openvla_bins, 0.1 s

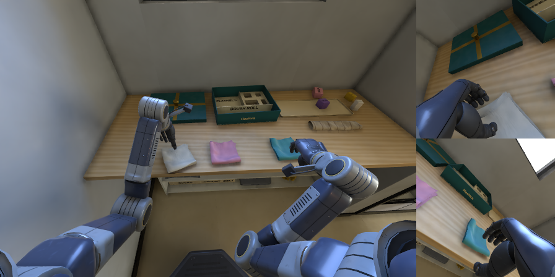R 316 73 562, 18 45 88, 1 -89 45, 50, tips 15 14 125, 21 79 125, 4 80 125, -13 79 122, -27 82 109. L -148 16 665, 15 79 59, 34 52 -78, 44, tips 15 -17 124, 21 -76 125, 4 -76 125, -13 -77 122, -28 -78 109. Base. Camera 1414, 0 -67 -74

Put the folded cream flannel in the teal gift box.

128 128 128 128 128 128 134 128 128 128 128 128 128 128 128 128 128 128 128 128 128 128 130 129 123 137 125 134 118 128 128 128 128 128 128 128 128 128 128 128 128 128 128 128 128 128 128
